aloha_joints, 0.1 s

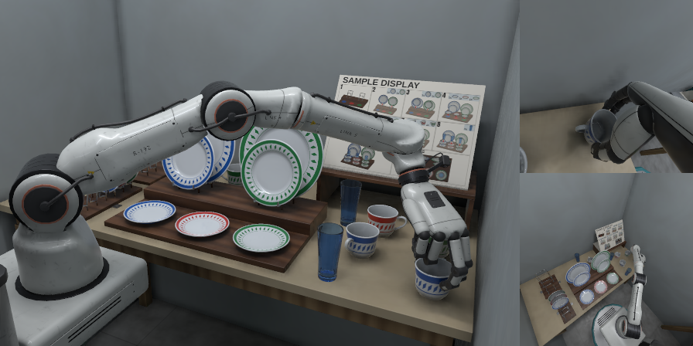R joints 48 62 47 -65 87 74, 467 -661 824, 0 -1 -100, -71 -71 1, 72, tips 21 16 177, 34 109 178, 9 110 178, -14 60 80, -31 59 72. Torso joints 454. Base. Camera -469 -672 1367, 85 40 -35, 43 -90 1
[0.845, 1.077, 0.817, -1.132, 1.517, 1.288, 0.52, 0.021, 0.016, 0.177, 0.034, 0.109, 0.178, 0.009, 0.110, 0.178, -0.014, 0.060, 0.080, -0.031, 0.059, 0.072, 0.454, 0.000, 0.000, 0.000]

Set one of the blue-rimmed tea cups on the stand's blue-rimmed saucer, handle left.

[0.844, 1.070, 0.820, -1.132, 1.519, 1.282, 0.42, 0.022, 0.032, 0.175, 0.033, 0.101, 0.177, 0.009, 0.101, 0.177, -0.014, 0.062, 0.079, -0.030, 0.059, 0.072, 0.455, 0.000, 0.000, 0.000]
